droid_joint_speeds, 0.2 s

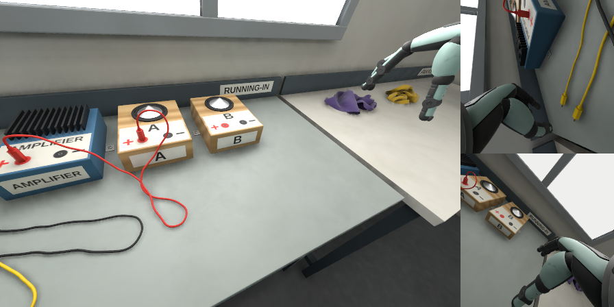R joints 22 107 48 111 145 -121 78, 430 -359 260, 0 0 -100, 100 0 0, 81, tips 13 -10 103, 18 89 104, 3 90 105. L joints 83 112 -68 100 103 -34 -32, 602 519 92, 47 50 -73, -73 68 0, 19, tips 13 -17 105, 13 -61 105, 5 -37 62. Torso joints 101. Base. Head -17 25. Camera 257 -27 359, 67 -27 -69, -28 -96 10

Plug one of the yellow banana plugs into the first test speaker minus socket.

[0.00, 0.00, 0.00, 0.00, 0.00, 0.00, 0.00, 0.00, 0.000, 0.000, 0.000, 0.000, 0.000, 0.000, 0.000, 0.000, 0.000, -0.22, -0.01, -0.18, -0.03, -0.05, 0.50, -0.40, 0.76, 0.000, 0.000, 0.000, 0.000, 0.000, 0.000, 0.000, 0.000, 0.000, 0.000, 0.000, 0.000, 0.00, 0.00, 0.00]
